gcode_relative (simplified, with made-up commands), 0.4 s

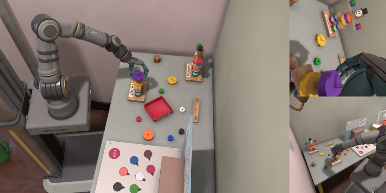R 429 133 904, 3 -39 -92, 100 6 0, 47, tips 13 8 104, 18 68 105, 3 67 105. Base. Camera 399 -717 1961, 4 56 -83, 100 -8 -1

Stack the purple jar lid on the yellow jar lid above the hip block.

G91 G1 X-0.4 Y-0.3 Z-17.7 A0.0 B0.0 C0.0 S44.1
M100 (thumb) -0.7 -6.5 -0.4
M100 (index) 0.2 4.5 0.0
M100 (middle) -0.1 3.1 0.6
